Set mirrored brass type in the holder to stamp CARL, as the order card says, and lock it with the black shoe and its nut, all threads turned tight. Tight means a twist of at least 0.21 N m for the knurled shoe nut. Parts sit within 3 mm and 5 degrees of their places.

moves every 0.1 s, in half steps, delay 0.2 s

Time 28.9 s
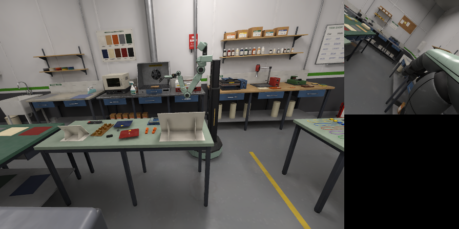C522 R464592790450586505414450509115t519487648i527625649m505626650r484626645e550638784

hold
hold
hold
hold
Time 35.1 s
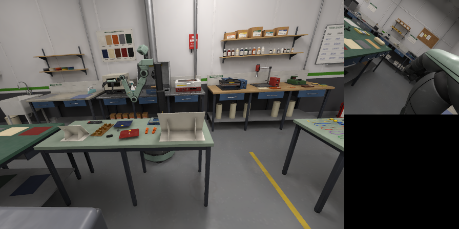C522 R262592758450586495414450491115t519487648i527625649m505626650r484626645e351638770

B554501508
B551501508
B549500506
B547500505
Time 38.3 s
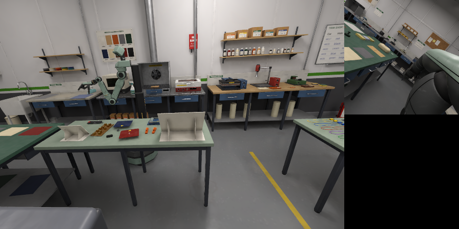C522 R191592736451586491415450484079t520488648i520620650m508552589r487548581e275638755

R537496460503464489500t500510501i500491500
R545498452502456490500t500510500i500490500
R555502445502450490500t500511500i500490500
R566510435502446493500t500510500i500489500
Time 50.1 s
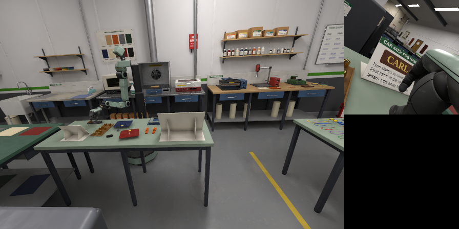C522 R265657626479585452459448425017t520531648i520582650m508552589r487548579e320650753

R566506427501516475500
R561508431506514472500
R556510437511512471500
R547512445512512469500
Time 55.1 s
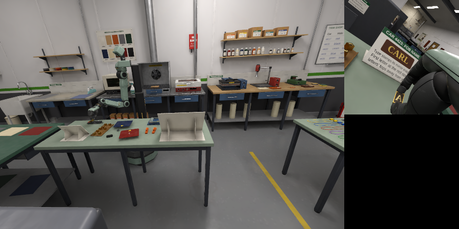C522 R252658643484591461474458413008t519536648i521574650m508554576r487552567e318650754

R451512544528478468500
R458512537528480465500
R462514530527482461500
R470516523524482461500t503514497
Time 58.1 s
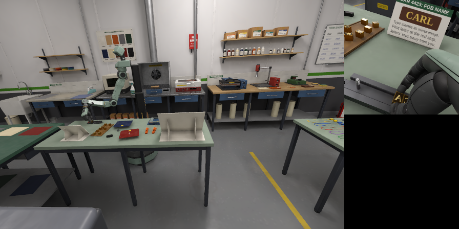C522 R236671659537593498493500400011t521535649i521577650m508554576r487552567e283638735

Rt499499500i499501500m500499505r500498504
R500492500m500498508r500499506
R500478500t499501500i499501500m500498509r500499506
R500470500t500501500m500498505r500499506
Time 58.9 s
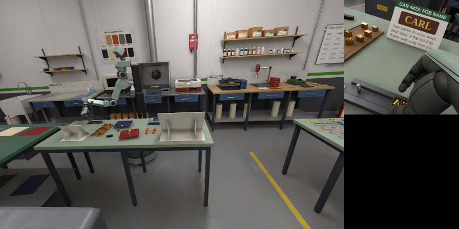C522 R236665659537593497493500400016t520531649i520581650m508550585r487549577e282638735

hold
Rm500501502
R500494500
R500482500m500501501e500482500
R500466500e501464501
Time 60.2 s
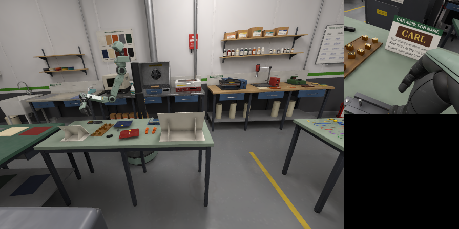C522 R236649659537593498493500400017t520531649i520582650m508552589r487548579e282623734

hold
hold
R513492493490494510500
R526488487481486521500
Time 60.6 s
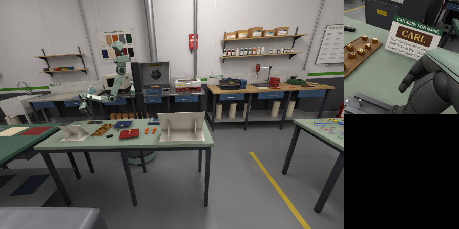C522 R236649659537593498493500400017t520531649i520582650m508552589r487548579e282623734

R536486483476482530500
R542488480473478536500
R547490477470474542500
R553492472469468546500
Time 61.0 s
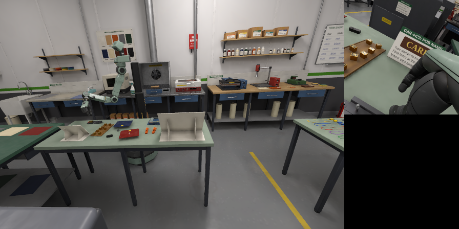C522 R241647656521597487505486401017t520531649i520582650m508552589r487548579e288626737

R559496466470460547500
R565502464475454549500
R569506460480450549500
R572510454487444548500
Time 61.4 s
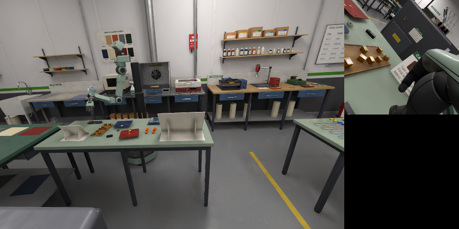C522 R252645648492594467539473412017t520531649i520581650m508552589r487548579e300631742

R571514450495440541500
R571520450503436533500
R568522450509432524500
R565526450514428517500
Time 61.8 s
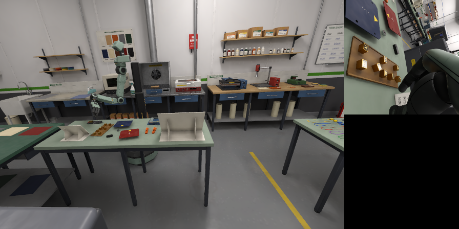C522 R267648637479586453579487441017t520531649i520581650m508552589r487548579e305631740

R558528454512430510500
R551530458511434503500
R542532463510438499500
R533532471506444497500
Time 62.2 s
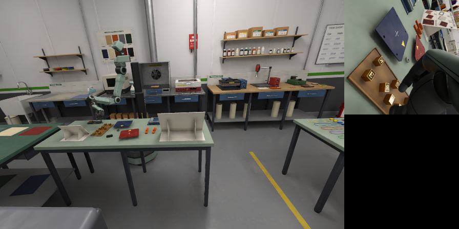C522 R282654626493588453599502489017t520531649i520582650m508552589r487548579e300625724

R526532478502452496500
R520532484499458496500
R512528489497468497500
R506522495497478500500
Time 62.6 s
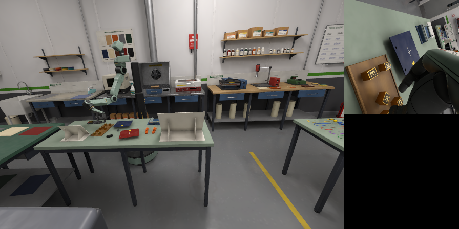C522 R290662620514589457595500531017t520531649i520582650m508552589r487548579e295616708

R501512499497488500500
hold
hold
hold
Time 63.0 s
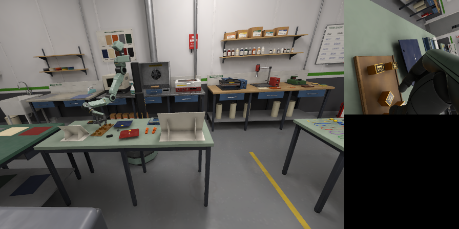C522 R291666619521588458590500544017t520531649i520581650m508552589r487548579e293611702

R500508500
R500518500501500501500
R500522500
R500520500
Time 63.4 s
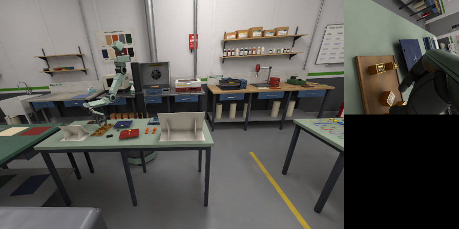C522 R291667619521588458590500544017t520531649i520581650m508552589r487548579e293611702

R500516500
R500512500
hold
hold
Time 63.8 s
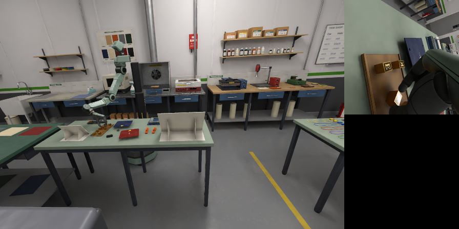C522 R291671619521588458590500544017t520531649i520581650m508552589r487548579e293611701

hold
Rt500504500i500497500
Rt500505500i501495500
Rt500505500
Rt500504500i501495500
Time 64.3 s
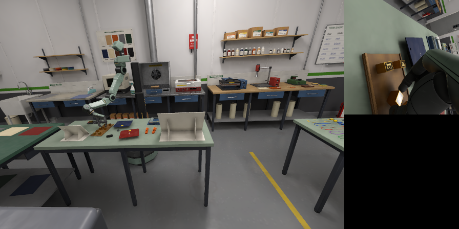C522 R291672619521588458590500544016t520532649i520581650m508552589r487548579e293611701

Rt500504500i500495500
Rt500503499i500497499
Rt501508497i501492497m500500497r500500497
Rt501514495i502487495m500499496r500500496
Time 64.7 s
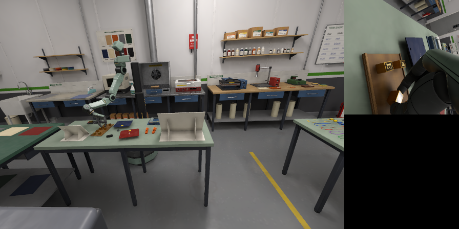C522 R291672619521588458590500544009t520536649i521576651m508552589r487548579e293611701

R500492500t501514496i502487496m500500496
R500476500i502487496m500500496r500500497
R499464501500504503500m500500496r500500497
R498462504501512504500m500500496r500500497
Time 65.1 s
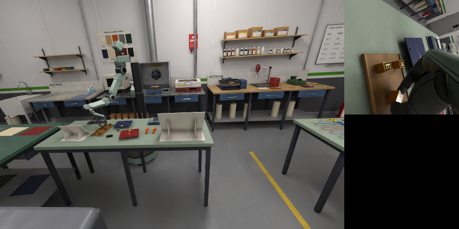C522 R291670619521588458590500544007t520537648i521575649m508552585r487549576e293611701

R495466510503522506500m500500496r500501497
R487470515504534510500m500500496r500501497
R477476525501546510500
R468480533496554507500m500501497r500501497
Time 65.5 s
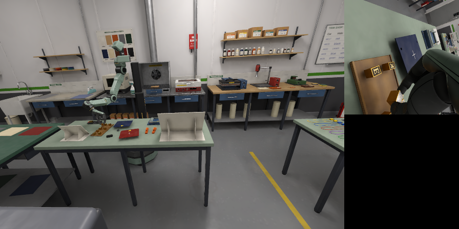C522 R290662620511590457595504532007t520537648i521575649m508552580r487549572e295614705

R456482544491560503500
R442486552486566494500
R433490557483570485500m500501499r500502499
R429494562484570480500
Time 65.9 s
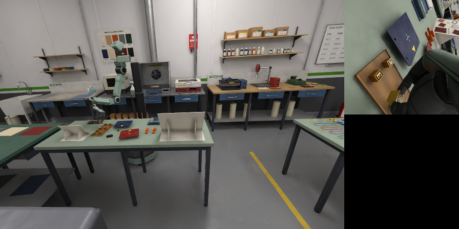C522 R280658628488588454599508489008t520537648i521575649m509553577r487550568e300624721

R426496561487570477500
R427502560491570476500
R430504555496568479500
R436508549502566484500
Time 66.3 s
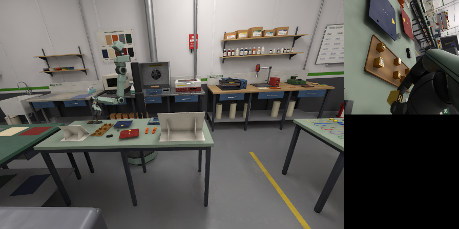C522 R264656642477586455579489439008t520537648i521575649m509554576r487552568e306632741

R444510542507562490500
R451514535511558495500
R458516528516556502500
R467520523517552509500
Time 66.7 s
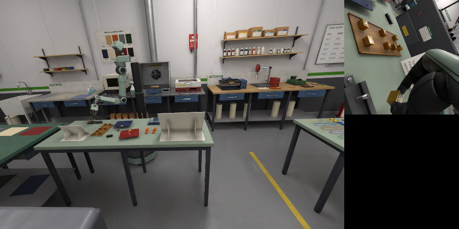C522 R251658653469590470539484410008t520537648i521575649m509554576r487552568e312634750

R478520515517546515500
R486520508515538516500
R491514503511526514500
R497508500505512509500
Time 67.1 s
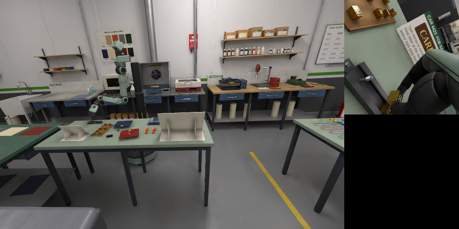C522 R243662658457590495503496400008t520537648i521575649m509554576r487552568e317635753

hold
hold
hold
hold
hold
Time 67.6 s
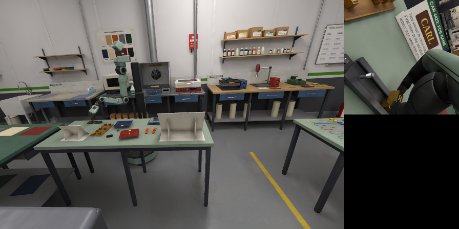C522 R243664659453588502495499400008t520537648i521575649m509554576r487552568e318635753

R500502500
hold
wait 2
R500506500500502500500
R500514500500504500500
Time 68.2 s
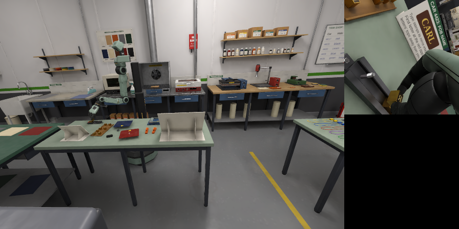C522 R243664659453588502495499400008t520537648i521575649m509554576r487552568e318635753

R500518500
R500516500
R500514500
R500516500
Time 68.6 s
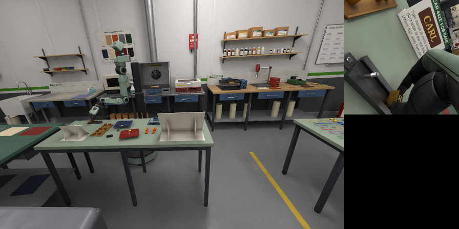C522 R243667659453588503493500400008t520537648i521575649m509554576r487552568e318635754

R497514500
R494508500
hold
R499500501
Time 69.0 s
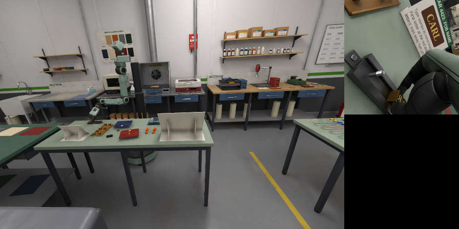C522 R242670659453588503493500400008t520537648i521575649m509554576r487552568e319635754

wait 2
R500500500
hold
Rt501507498i501494498
Rt501500500i500499500
Rt500499500i500501500
hold
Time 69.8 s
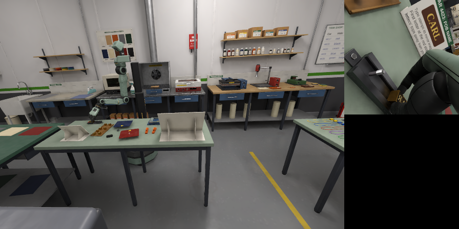C522 R242671659453588503493499400009t520537648i521575649m509554576r487552568e319635754

Rt500499500i500501500
Ri500501500
Rt500498500i500502500
hold
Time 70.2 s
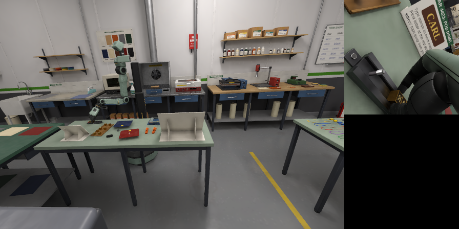C522 R242671659453588503493499400012t520534648i521578650m509554576r487552568e319635754

Rt500498500m500499502r500499502
Ri499502500m500499507r500498506
R500492500t499498500m500498509r500499506
R500476500m500498506r500499507
R501462499496496498500i500501500m499499504r500499506
R503454494490492495500m499500503r500498505
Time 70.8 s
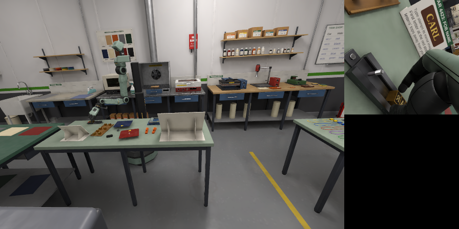C522 R242669659453588503493500400015t520532648i520580650m509552584r487551573e319635754

R509454483483484491500
R518456467475474488500m500500503
R528458448469468488500m500501502
R537460432469466488500m500501502
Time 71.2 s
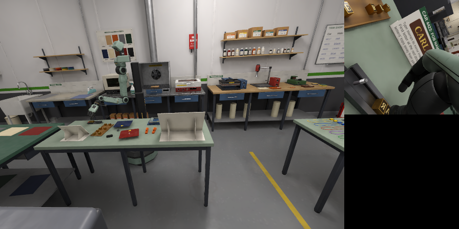C522 R244659656457590489503490401016t519531648i520582650m508551587r487549579e318635753

R543466418473464492500
R549472407477464497500
R552480401484466498500
R557486397490466501500
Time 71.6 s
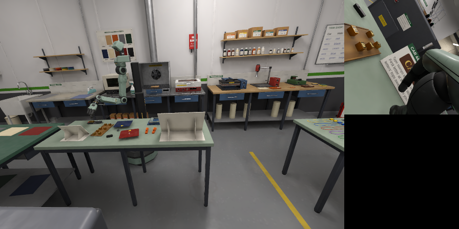C522 R253651638470587461527469409016t519531648i520582650m508552589r487548579e313634749

R557492394496468504500
R557498394503472509500
R555506398507474513500
R554512405511476514500
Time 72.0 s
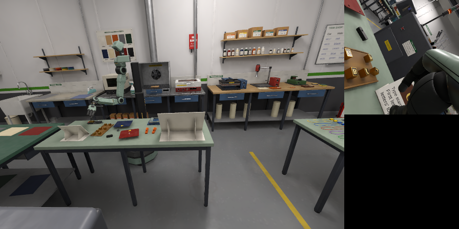C522 R265648615479584450549465420016t519531648i520582650m508552589r487548579e306631737

R551518414514478515500
R543526423515480516500
R537534435515484516500
R531538446515486516500
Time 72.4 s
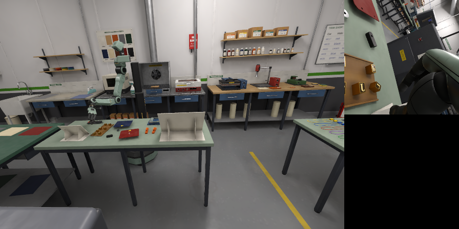C522 R276651595478586455565479427016t519531648i520582650m508552589r487548579e302624718

R524540461514488515500
R518540472511490512500
R512538483508492509500
R507532490505494506500
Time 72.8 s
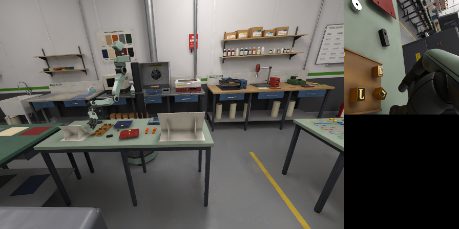C522 R282660584472588462574494433016t519531648i520582650m508552589r487548579e302616705

R503522497503496503500
hold
hold
R500500500
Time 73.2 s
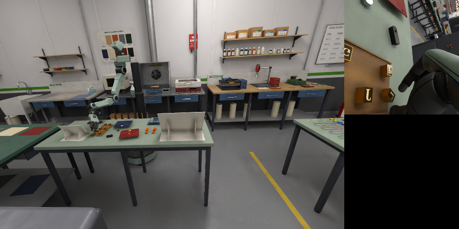C522 R283666583470588464577500436016t519531648i520582650m508552589r487548579e302613700

hold
hold
hold
R500498500
R500496500
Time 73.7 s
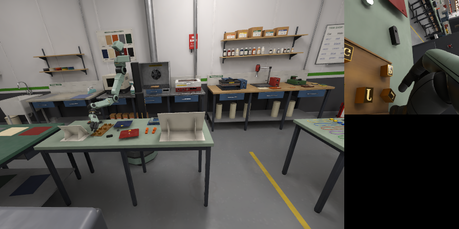C522 R283666582470588464577500436016t519531648i520582650m508552589r487548579e302613700

hold
hold
hold
R504506496t500503500i500498500
R510514493501500501500t501501500i500499500
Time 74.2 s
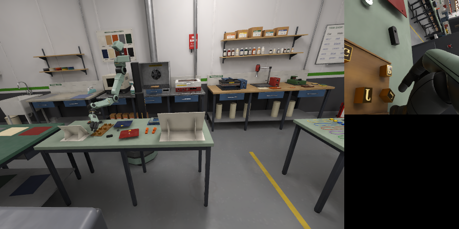C522 R283666582470588464577500436016t519531648i520582650m508552589r487548579e302613700

R509520495t501506499i501494499m500500499r500500499
R504522499t500501500i500498500m500500501r500500501
R500518500t500501500r500500501
R500514500t500506499i500494499m500500498r500500498
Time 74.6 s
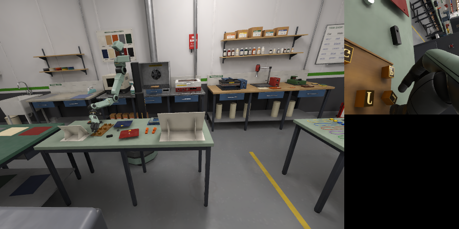C522 R284668581470588465577501436013t520534648i521580650m508552589r487548579e303612699

R500508500t500498500i500501500m500501500r499500500
Rt500503499i500496499m500501499r500500499
Rt499496501i499503501m500500502r500500501
Rt500498501m500500501
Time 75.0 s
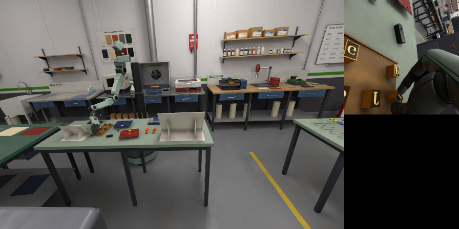C522 R284672581470588464577500436007t520538648i521575649m508552588r486548578e303612699

Rt500498501i500502501r500500501
Rt500503500i500497500
Rt500505500i501495500
Ri501495500
Rt500504500i501495500
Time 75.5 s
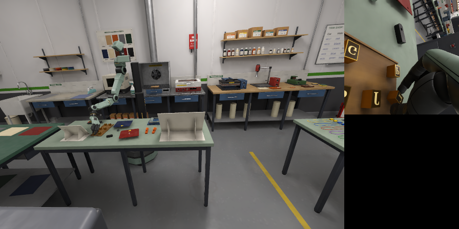C522 R285672581470588464577500436009t520536648i521576650m508552589r486548580e303612699

Rt500504500i500498500
Rt500504499i500495499m500500499r500500499
Rt501509497i501489496m500500496r500500497
R500498500t501514495i502485494r500500496
R500484500m500500496
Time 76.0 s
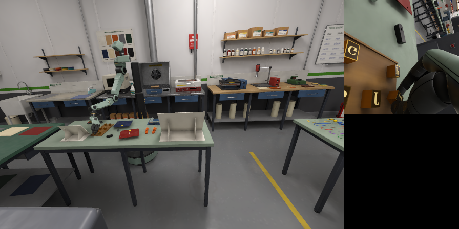C522 R285672581470588464577500436004t520539649i521573651m508553589r486548579e303612699

R499468501499502499500t501515496i502486496m500500496r500500497
R497460503497506494500m500500496r500500497
R494462508495512489500m500500496r500500497
R487468518489522483500m500500496r500501497
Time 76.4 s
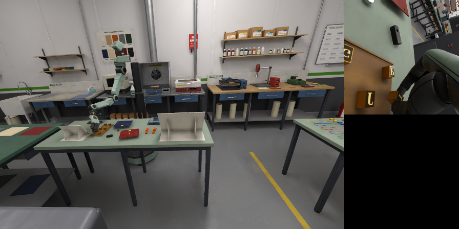C522 R284667581470588464576499435003t519540648i521572650m508553583r486549575e303613700

R479478531484532474500r500501497
R470482542477538470500m500500497r500501497
R463484554473544468500m500501497r500501497
R456488569471552467500
